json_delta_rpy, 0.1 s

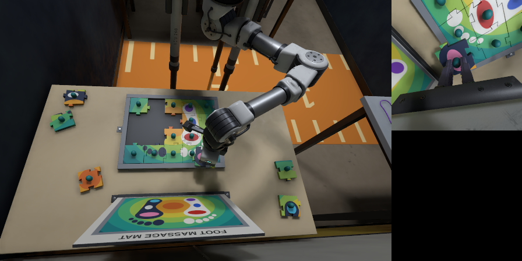R 712 -52 87, 0 0 -100, -95 30 0, 17. Base. Camera 919 -172 711, -43 13 -89, 4 99 12

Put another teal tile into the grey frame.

{"arm": {"position": {"x": -12.2, "y": -24.5, "z": 0.3}, "rotation": {"roll": -0.2, "pitch": -0.1, "yaw": 1.0}, "grip": 0.00}}
